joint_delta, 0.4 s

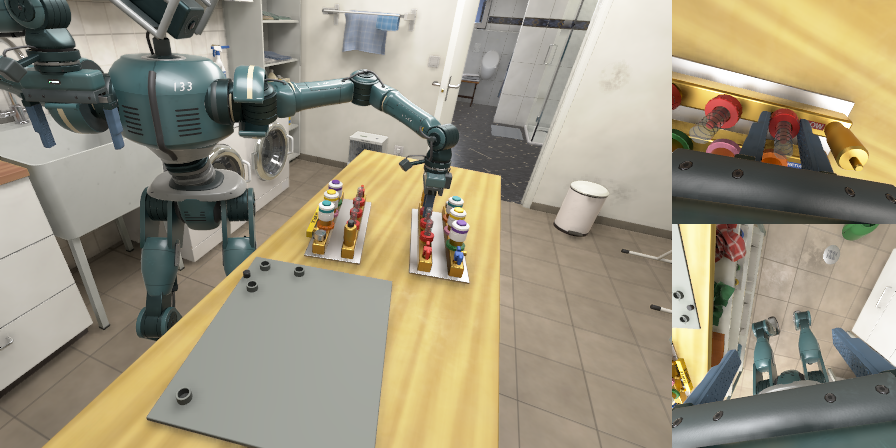R joints 122 28 -88 108 -58 97 -97, 347 -63 1152, 0 0 -100, 0 -100 0, 110. L joints 73 114 -89 83 -81 76 -138, 184 692 920, 0 0 -100, -96 27 0, 33. Torso joints 388. Base. Camera 1007 332 1383, -84 11 -52, 9 99 6

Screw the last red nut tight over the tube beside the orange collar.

L500499502499500502500511 B500500500
